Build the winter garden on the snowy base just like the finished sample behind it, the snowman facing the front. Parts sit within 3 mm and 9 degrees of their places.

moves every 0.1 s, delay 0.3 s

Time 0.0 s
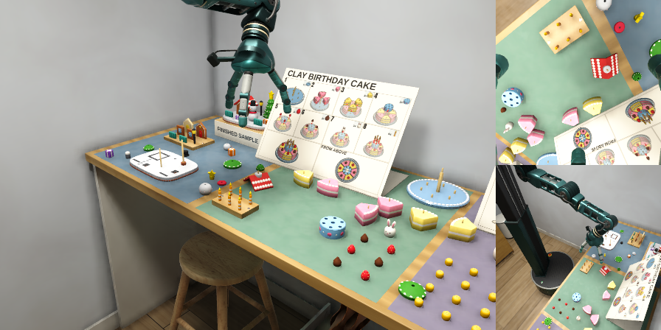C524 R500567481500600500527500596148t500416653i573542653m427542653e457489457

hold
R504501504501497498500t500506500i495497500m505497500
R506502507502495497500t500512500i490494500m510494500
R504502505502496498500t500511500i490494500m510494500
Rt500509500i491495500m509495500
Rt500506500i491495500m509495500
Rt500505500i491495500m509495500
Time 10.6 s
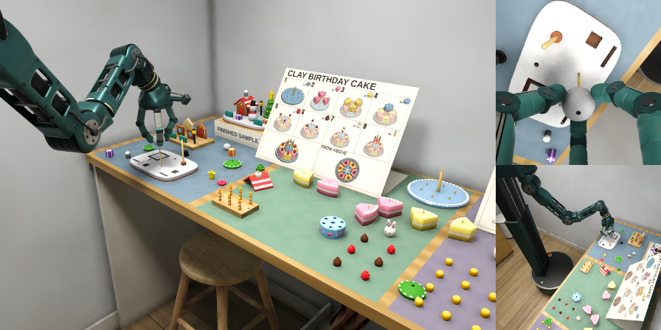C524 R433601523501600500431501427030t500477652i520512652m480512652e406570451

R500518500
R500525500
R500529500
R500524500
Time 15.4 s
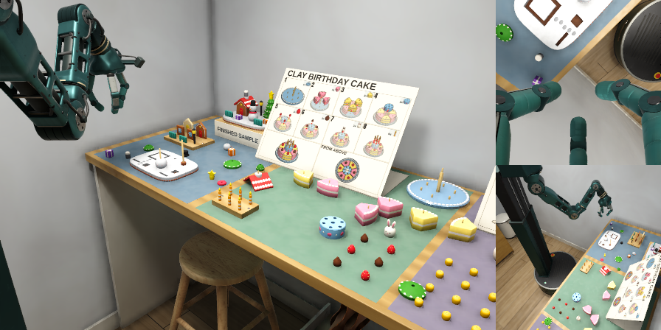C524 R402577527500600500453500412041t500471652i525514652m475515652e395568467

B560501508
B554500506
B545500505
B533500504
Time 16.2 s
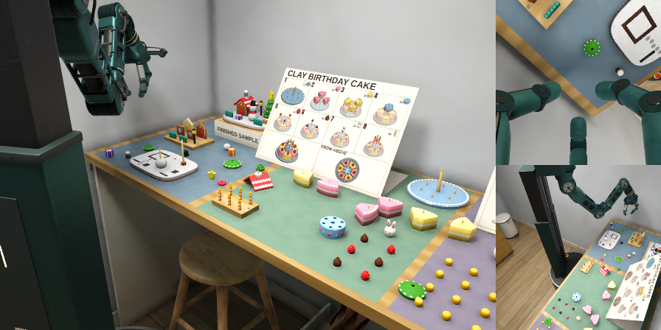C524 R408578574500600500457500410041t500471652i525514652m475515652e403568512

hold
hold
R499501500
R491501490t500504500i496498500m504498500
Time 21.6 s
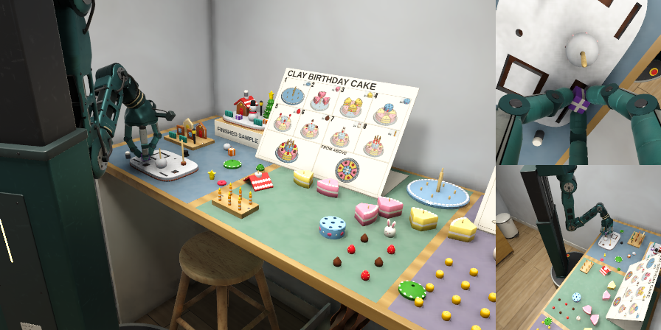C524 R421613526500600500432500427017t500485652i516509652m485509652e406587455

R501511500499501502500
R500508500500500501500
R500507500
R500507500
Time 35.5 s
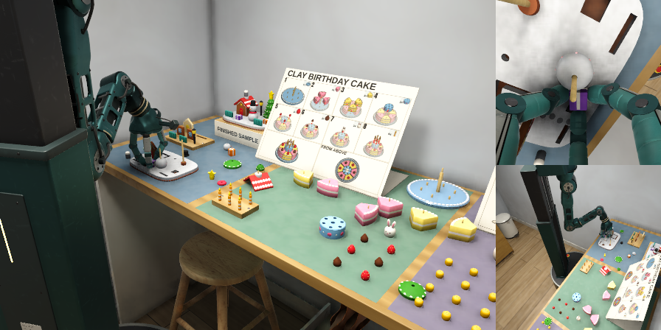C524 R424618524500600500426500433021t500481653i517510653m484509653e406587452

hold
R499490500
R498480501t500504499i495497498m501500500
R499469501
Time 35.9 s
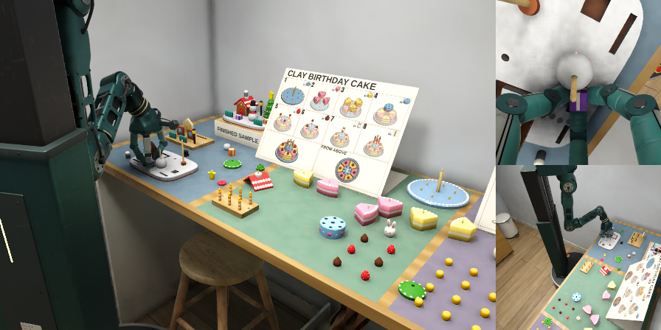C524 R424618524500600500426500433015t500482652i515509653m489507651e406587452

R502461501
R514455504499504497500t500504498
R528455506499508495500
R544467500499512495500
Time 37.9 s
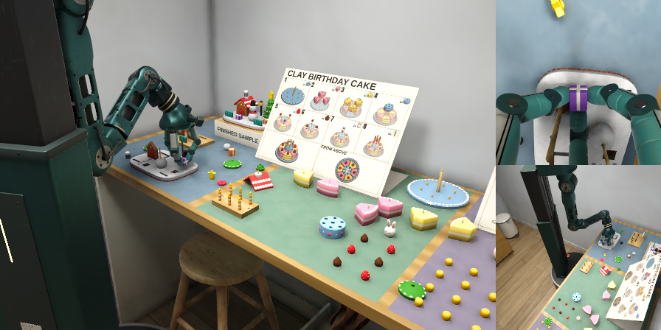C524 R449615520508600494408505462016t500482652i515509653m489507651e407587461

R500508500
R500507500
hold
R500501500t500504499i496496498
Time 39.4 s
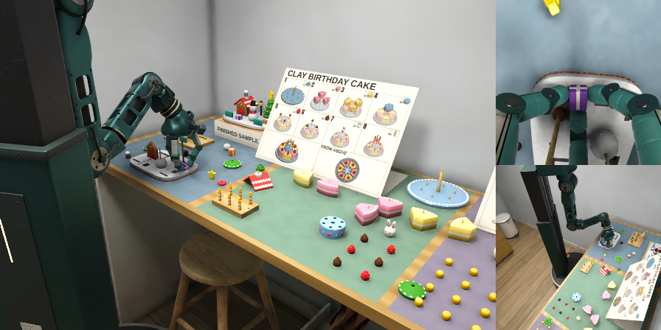C524 R449618519503600498407503463020t500480653i517510653m487508651e406587459

Rm497502501
hold
hold
R501499500503500504500
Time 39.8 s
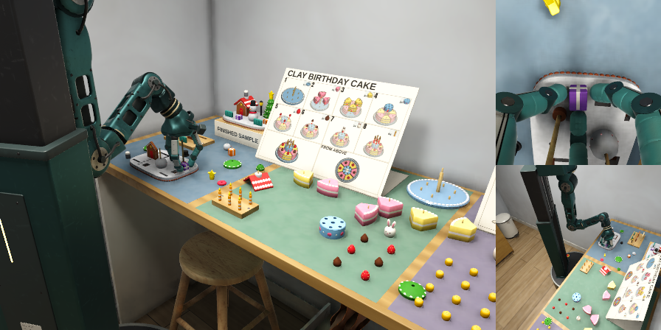C524 R449619519503600498407503463028t500478653i520512653m482510652e406587459

R501499499506500508500
R502499498509500512500
R503499497512500516500
R504499497514500518500
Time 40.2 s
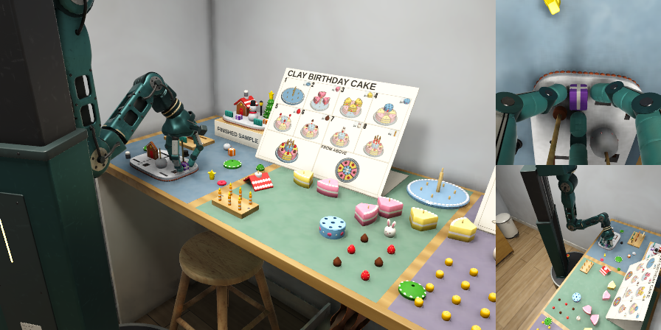C524 R449618520499600501407500463028t500478653i520512653m481511652e406587459

R504499497515500518500
R503500498515500519500t500499500
R503501498515500519500
R503501498515500519500
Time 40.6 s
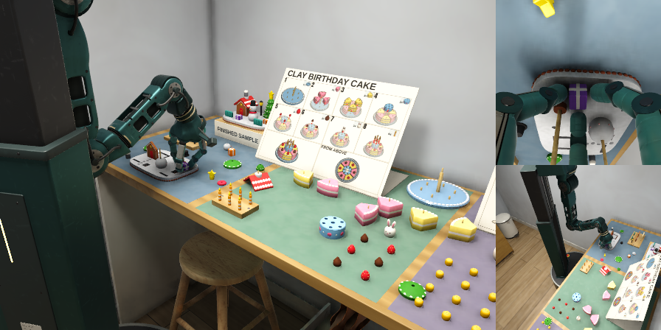C524 R450618519476595519409485462028t500478653i520512653m481511652e405587458

R503501498514500518500
R503501498512500515500
R502501498510500512500
R501501499507500509500t500498501
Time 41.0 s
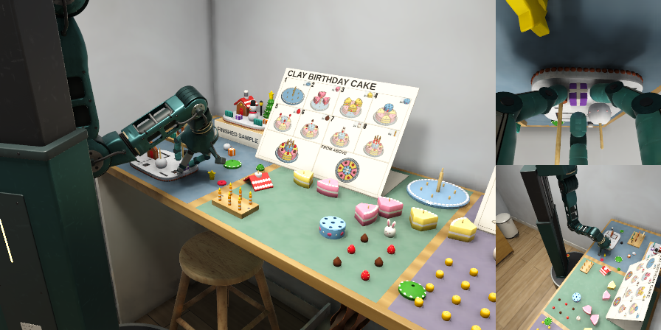C524 R451617518451578539415469457028t500478652i520511653m481511652e407587460

R501500499505500506500
hold
Rt500499500
hold
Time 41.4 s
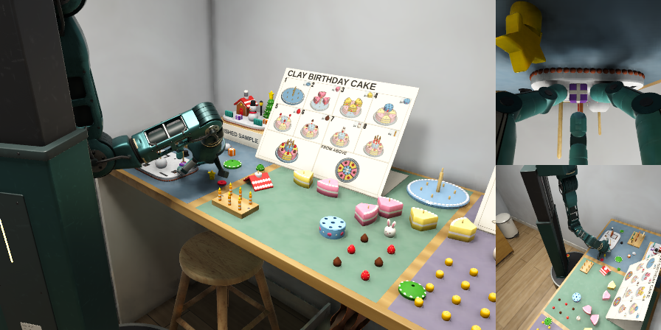C524 R451617518439563548421461452029t500477652i520512653m481511652e411587461

Rt500500499
Rt500503500i497498500m502499500
Rt500505500i495497500m504497500
hold
Rt500505500i496498500m504498500
Rt500503499i496497498m504498498
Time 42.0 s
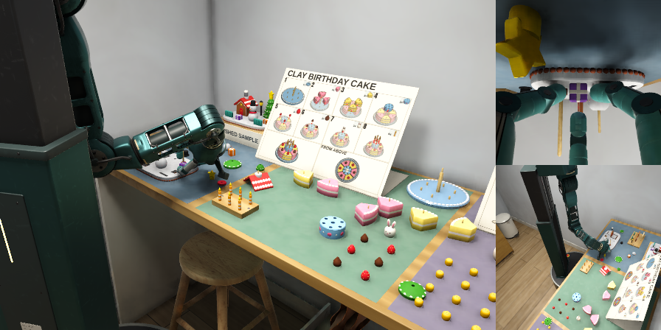C524 R452617518439562549422461451028t500477652i520511653m481511653e411587461

Rt500504498i494496496m505497497
hold
Rt500505498i493496497m504498499
Rt500506498i494497498
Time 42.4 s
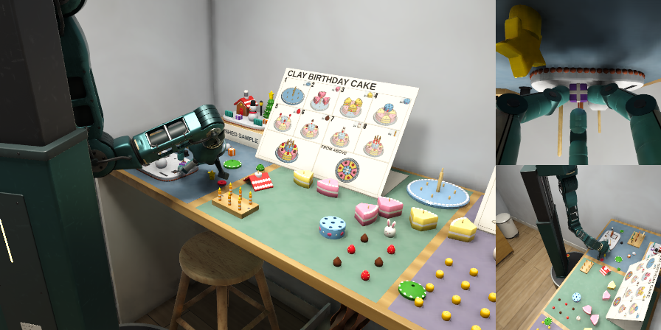C524 R452617518439562549422461451019t500482653i516509653m486508652e411587461

hold
hold
R499498501497500497500
R499495501494500493500
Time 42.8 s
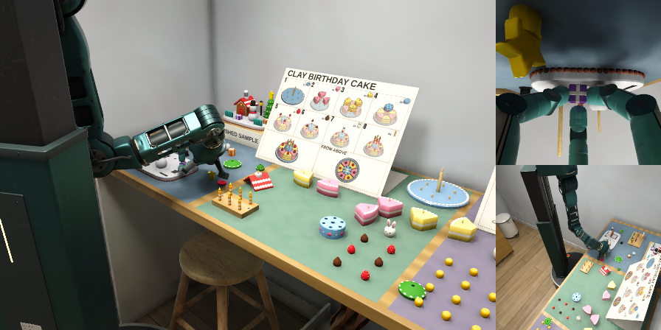C524 R452617518439562549422461451014t500482652i515508652m490506650e411587461

R497495502490500487500
R496496503486500483500
R496496503484500481500
R496496503483500479500
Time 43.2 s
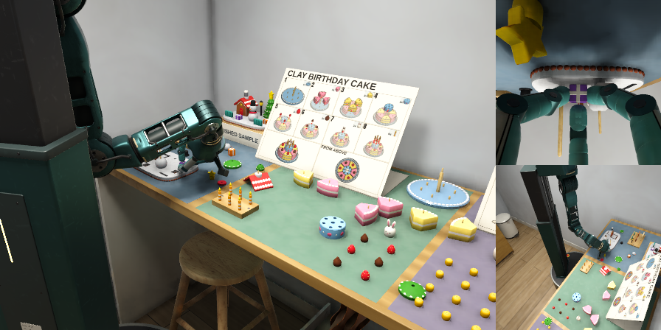C524 R452616518442567547420463453014t500482652i515509652m491505650e410587461

R496498503483500479500
R496499503484500479500
R497499503484500480500
R497500503484500480500
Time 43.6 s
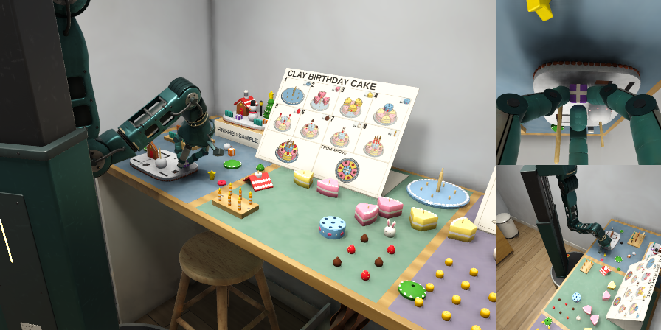C524 R450615519464589528411477460013t500482652i515509652m491505650e407587460

R497502503483500479500
R496503503484500480500
R497503503486500483500
R498503502489500486500
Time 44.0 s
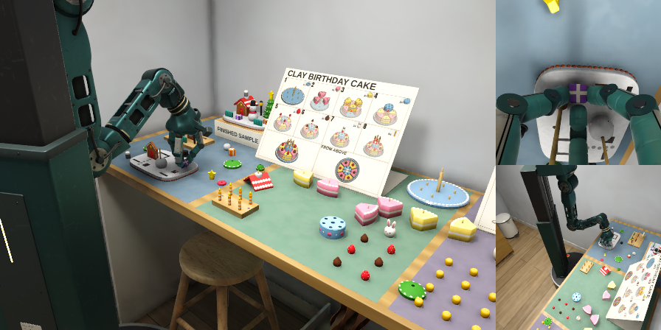C524 R450615519493600505407496463013t500482652i515509652m491505650e406587460

R499502501492500490500
R499501500495500494500
R500500500498500497500
R500500500499500499500
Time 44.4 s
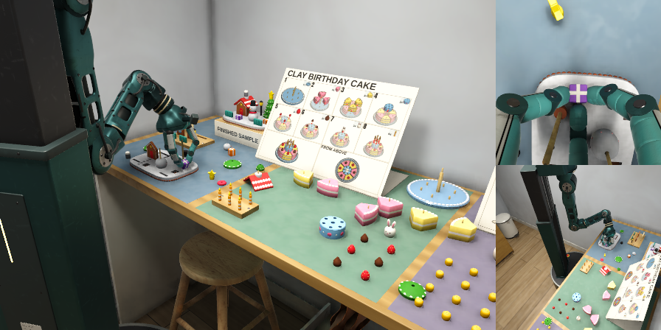C524 R449616520520597485408513462013t500482652i515509652m491505650e407587462

hold
hold
R500502500
R500503500
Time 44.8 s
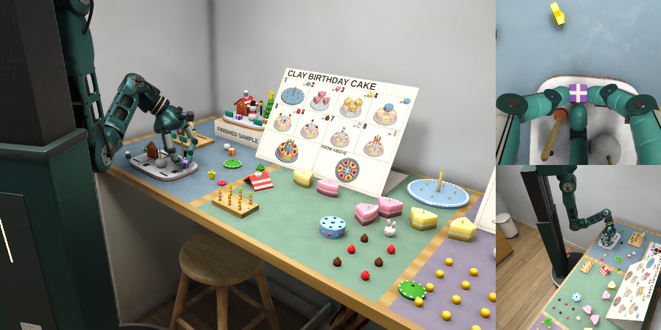C524 R449616520526595480409517462013t500482652i515509652m491505650e407587463

hold
hold
hold
Rt500502499i497498499
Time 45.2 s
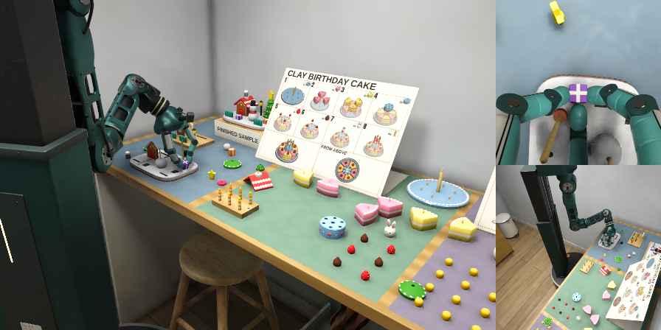C524 R449617520526595480409517462013t500482652i515509652m491505650e407587463

Rt500501500i499500500
Rt500499500i501500500m499501500
Rt500498500i501501500m498501500
Rt500498499i502501499m497502500
Rt500498499i502501499
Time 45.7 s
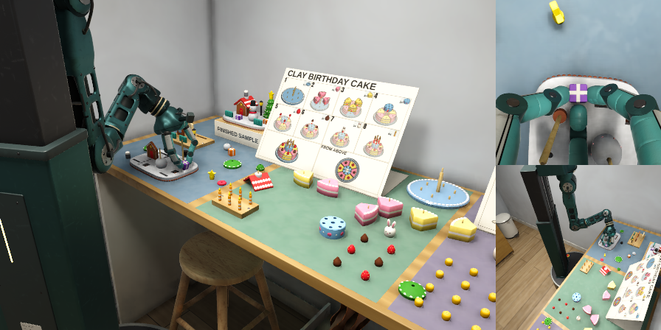C524 R449617520526595480409517462014t500482653i515509653m491505650e407587463

Rt500498500i502501500
Rt500499500m496503501
Rm495503502
Rm495503502
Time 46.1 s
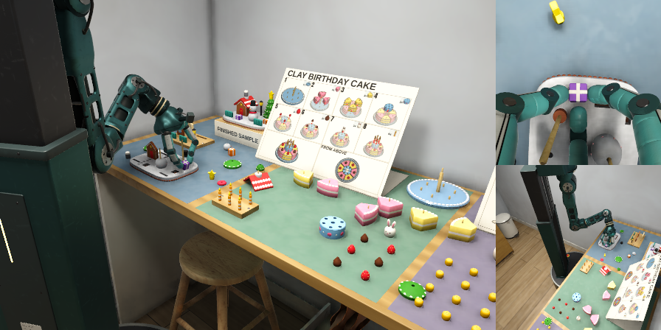C524 R449617520526595480409516462020t500479652i518510652m488507650e407587463

hold
Rm498501501
hold
R501500499501501501500t500497501i503502500m496502501
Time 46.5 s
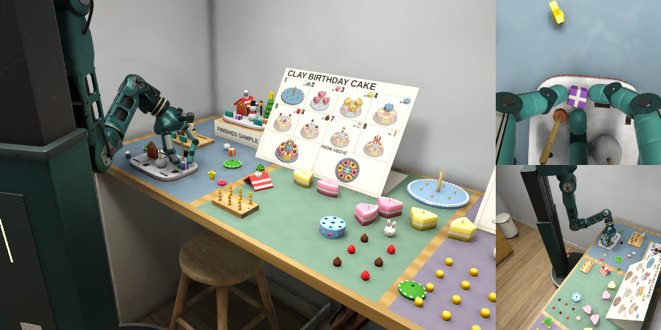C524 R449617520526595480409516462025t500478652i518511653m483510652e407587463

R501500499503503503500m496502500
R502499499505505505500i502501500
R503499499507507507500t500499500
R503499498508507508500
R503499498508507508500
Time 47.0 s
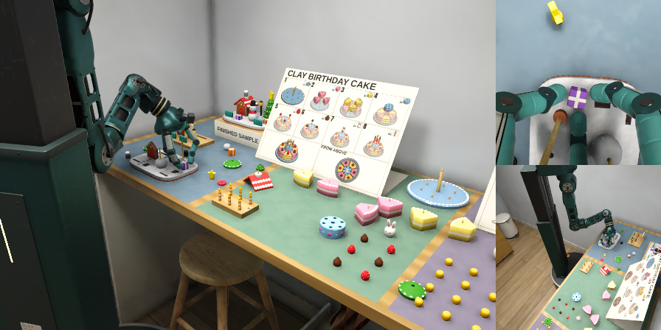C524 R449617520523595482408515464030t500476653i520512653m480511653e407587463

R502499498507507508500
R502499498507507507500
R503500499506506506500
R502500499505504505500
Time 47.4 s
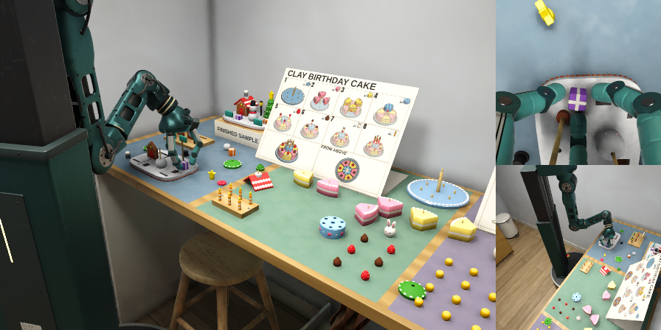C524 R450617519509599492403507476032t500476653i521512653m479512652e408587463

R501499499503503503500
hold
hold
R500500501t500503500i497498500m502499500
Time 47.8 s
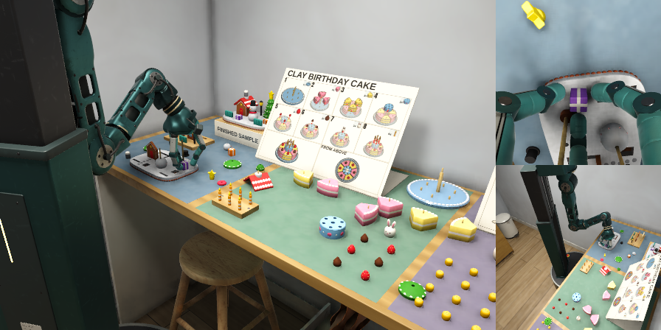C524 R451617519501600499401501483032t500476653i521512653m479512652e408587462

Rt500509500i495497500m507496500
Rt500505500m509495500
Rt500506500i495497500m504497500
Rt500501500i499499500m504498500
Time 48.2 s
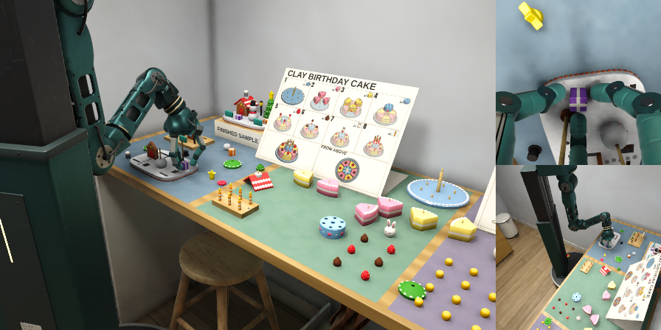C524 R451617519500600500401500485029t500477653i520511653m480512652e408587462

Rt500504498i495497498m503498498
Rt500505497i494496496m505497497
Rt500507497i493496496m505497497
Rt500505498i494497497m504498498
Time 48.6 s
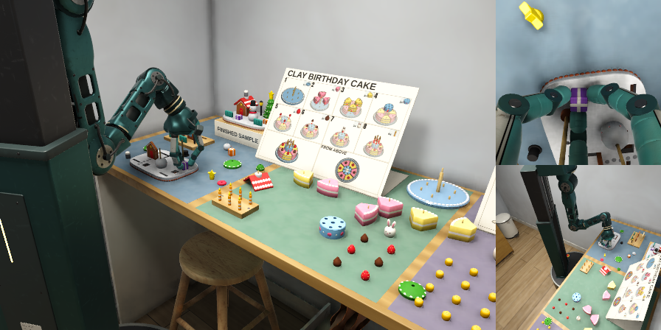C524 R451617519500600500401500485019t500482653i517510653m486508653e408587462

Rt500504499i495497498m503498499
hold
R500499500
R500491500t500505498
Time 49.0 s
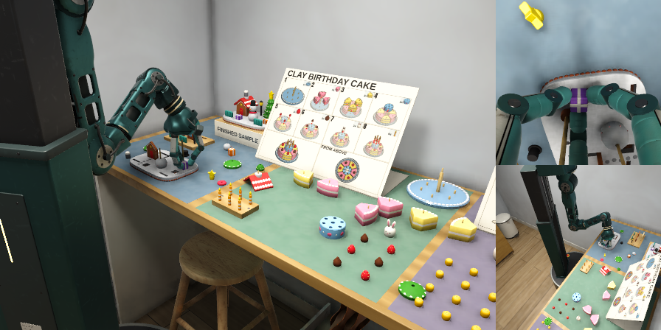C524 R451617519500600500401500485017t500483652i516509652m486508652e408587462

R500481500
R500474500
R500471500
R502470502501499499500
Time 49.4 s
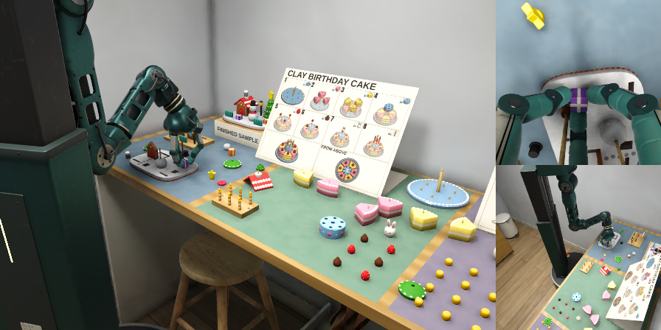C524 R451614519500600500401500485017t500483653i516509653m486508652e408587463

R504469506502498497500
R504466512504496494500
R500463518505494491500
R481466524506492491500
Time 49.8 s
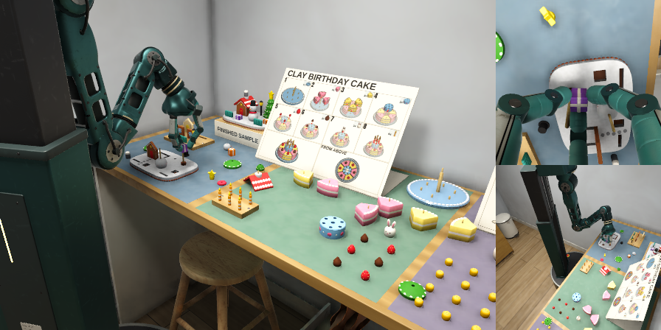C524 R452600520502600502401503483017t500483653i516509653m486508652e412586471

R461475528506490492500
R448498525504491497500
R446520517501493502500t500505498i494496498m504497498
R456537504497496507500t500506498i493496497
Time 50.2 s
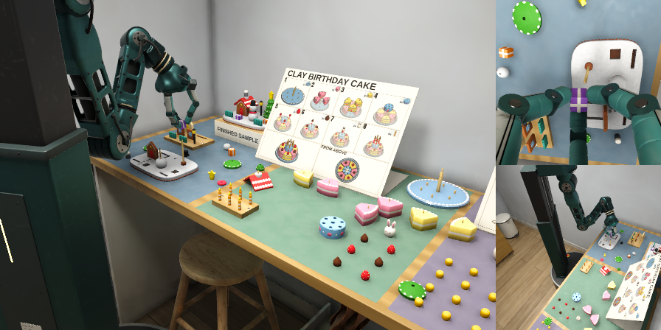C524 R444586530514598512405517473017t500483653i516509653m486508652e411585480

R469545492495499509500
R480545484493502509500
R487539481492504507500
R493529486494504505500
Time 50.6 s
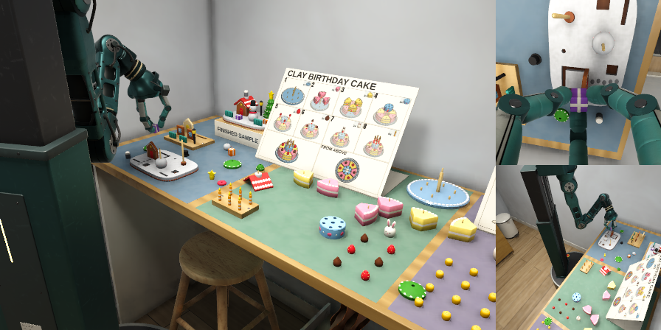C524 R426596534509599511407512466017t500483653i516509653m486508652e406586475

R497521492496502503500
R499511497
hold
hold
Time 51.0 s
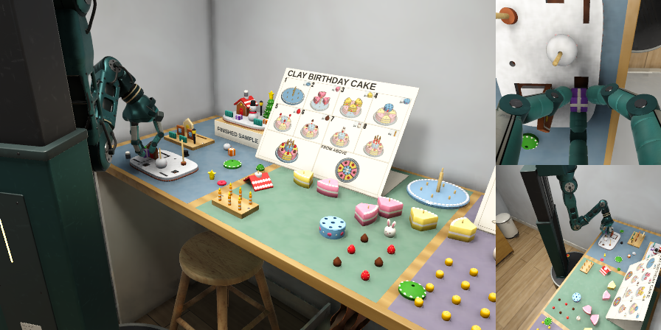C524 R421612526500600500404500470017t500483653i516509653m486508652e407587464

hold
R501505500500500499500
R501510499500500498500
R500510499
R500508500
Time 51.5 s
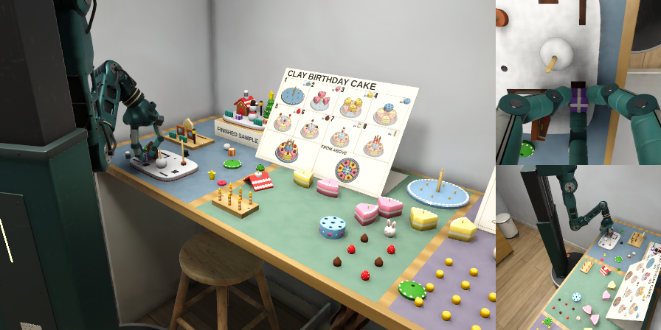C524 R421613526500600500404500470017t500483653i516509653m486508652e407587463

R500507501
R500506500
R500504500t500505498i495497498m503498499
hold
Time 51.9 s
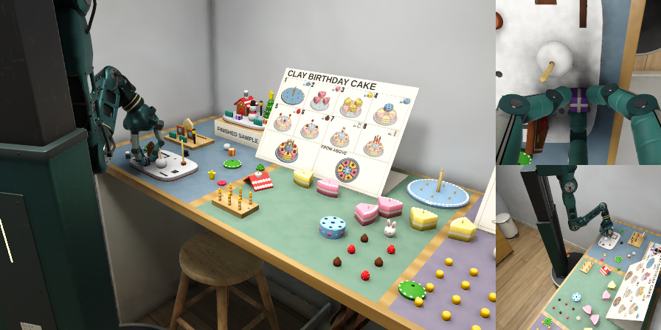C524 R421617526501600500404501470017t500483653i516509653m486508652e407587461

hold
Rt500504498i496498498m502499499
Rt500501499i499499499m501499499
Rt500499500i501500500m499500500
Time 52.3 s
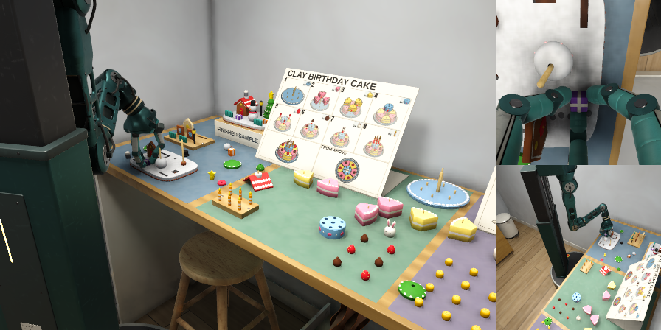C524 R421619526501600500405501470017t500483653i516509653m486508652e407587460

Rt500499500i501501500m499501500
Rt500498500i502501500m498501500
Rt500498500i502501500m497502500
Rt500496500i504502500m496502500
Rt500496500i504503500
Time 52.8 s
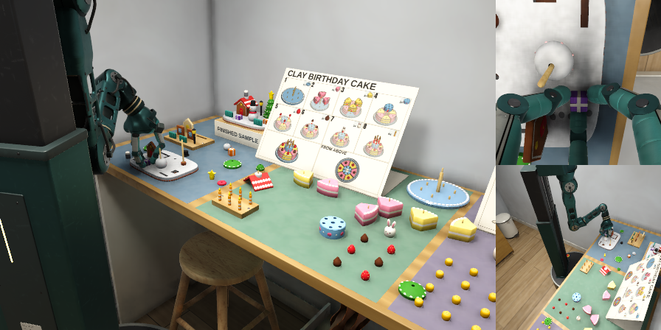C524 R421619526501600500405501470020t500482653i517510653m485508652e407587460

hold
Rt500499500i501501500
hold
hold
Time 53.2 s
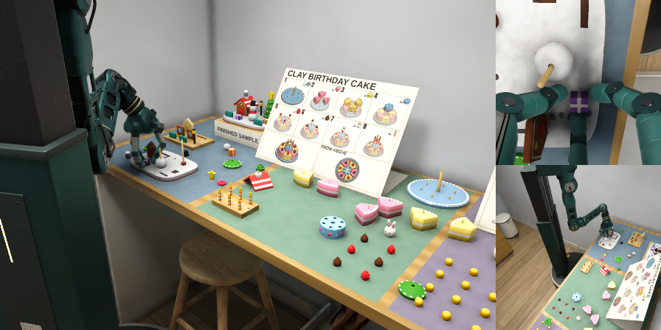C524 R421619526501600500405501470028t500478653i521512652m482510652e407587460

R500490500
R500478501501499500500
R503467508502497499500i499499500
R506461517502495498500i498499500
R510463533501492499500
R514469549499490500500
